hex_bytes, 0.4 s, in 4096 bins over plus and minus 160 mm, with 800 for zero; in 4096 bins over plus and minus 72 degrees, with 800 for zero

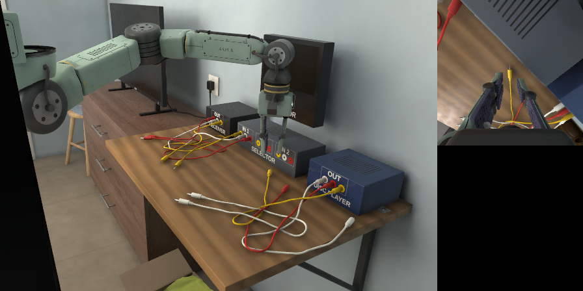R 154 369 900, 0 100 0, 97 -1 -26, 28. Base. Camera 458, 1 38 92, 100 -2 0

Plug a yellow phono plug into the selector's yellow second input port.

7257F6A9480F8037D4C48800800800
